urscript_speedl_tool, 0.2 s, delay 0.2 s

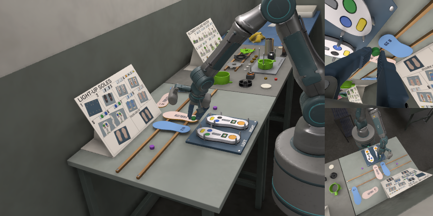R 62 705 1260, -18 89 42, -96 -25 9, 20. Base. Camera 1594, -5 46 89, 99 10 0

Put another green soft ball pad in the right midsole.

speedl(in_tool([-0.147, -0.204, 0.037, 0.05, -0.05, 0.20]), a=5)
rq_move(206)
set_base([0.000, 0.000, 0.00])
